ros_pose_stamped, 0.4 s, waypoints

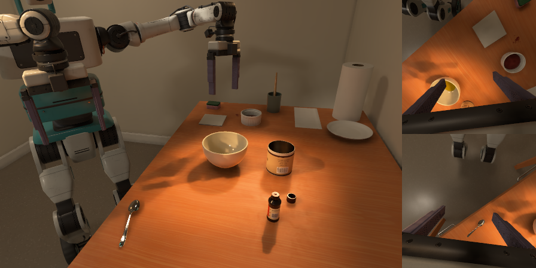R 474 8 214, 0 0 -100, 0 100 0, 128. L 385 529 202, 12 -10 -99, -33 94 -13, 128. Camera 1158 26 508, -78 40 -47, 48 88 -5
right_pose: {position: {x: 0.4743, y: 0.0083, z: 0.2139}, orientation: {x: 0.000, y: 1.000, z: 0.000, w: 0.000}}
right_gripper: {position: 0.1280}
left_pose: {position: {x: 0.3851, y: 0.5288, z: 0.2019}, orientation: {x: -0.171, y: 0.982, z: -0.058, w: 0.050}}
left_gripper: {position: 0.1280}

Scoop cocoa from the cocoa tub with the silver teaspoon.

right_pose: {position: {x: 0.4744, y: 0.0081, z: 0.2137}, orientation: {x: 0.000, y: 1.000, z: 0.000, w: 0.000}}
left_pose: {position: {x: 0.4017, y: 0.5327, z: 0.1706}, orientation: {x: -0.208, y: 0.972, z: -0.090, w: 0.057}}
